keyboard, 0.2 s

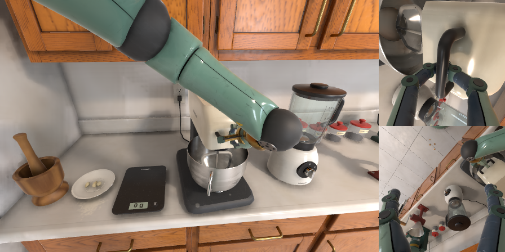R 209 -136 158, 0 100 0, -76 0 65, 83, tips 0 -50 96, 0 49 97. L 108 222 363, -17 57 80, -12 -82 56, 0, tips 0 4 96, 0 -1 96. Camera 506, 0 46 89, 100 0 0

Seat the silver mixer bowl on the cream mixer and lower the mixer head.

L> thumb 0 2 2 index 0 -4 5
